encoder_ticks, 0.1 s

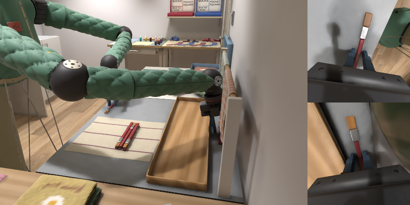R joints 70 23 -78 61 -118 73 -43, 1030 -160 17, 24 -3 -97, 96 -14 24, 23. L joints 68 40 -97 127 -116 83 -5, 525 71 13, -1 -1 -100, -100 7 1, 23. Torso joints 716. Base. Camera 875 -1063 494, -11 92 -38, 99 12 -1
2840,2312,1157,2740,702,2884,1558,23,2821,2509,948,3490,724,2996,1986,23,716,0,0,2048

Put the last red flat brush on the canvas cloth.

2839,2311,1156,2737,702,2883,1557,20,2821,2508,947,3491,718,2996,1989,19,716,0,0,2048
